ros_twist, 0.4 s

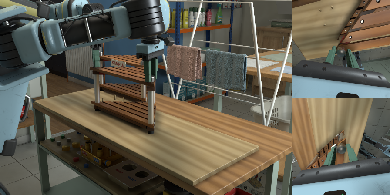R 499 -187 226, 1 1 -100, -89 -45 -2, 33. L 443 146 226, 0 -1 -100, -26 -97 1, 33. Base. Camera -150 -1176 510, 51 81 -29, 84 -54 0

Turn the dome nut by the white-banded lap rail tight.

right_twist: {linear: {x: -0.001, y: 0.001, z: -0.001}, angular: {x: -0.03, y: -0.01, z: 2.12}}
right_gripper: {position: 0.033}
left_twist: {linear: {x: 0.000, y: 0.000, z: 0.003}, angular: {x: 0.00, y: 0.01, z: 2.13}}
left_gripper: {position: 0.033}
cmd_vel: {linear: {x: 0.000, y: 0.000}, angular: {z: 0.000}}
